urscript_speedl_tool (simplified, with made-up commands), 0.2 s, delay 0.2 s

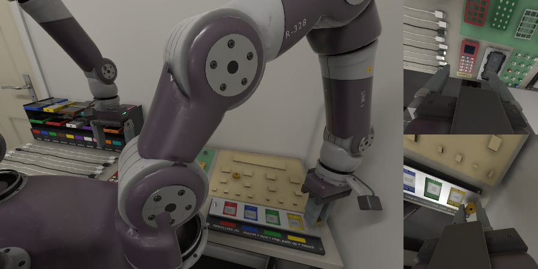R 285 385 337, -1 100 0, 95 0 33, 26. L -269 294 530, 0 100 0, 98 0 -22, 94. Base. Camera 438, 0 44 90, 100 -1 0

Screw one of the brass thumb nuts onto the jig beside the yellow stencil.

right: speedl(in_tool([-0.003, 0.002, 0.007, 0.01, -0.01, 0.09]), a=5)
right: rq_move(204)
left: speedl(in_tool([0.000, 0.000, 0.000, 0.00, 0.00, 0.00]), a=5)
left: rq_move(0)
set_base([0.000, 0.000, 0.00])
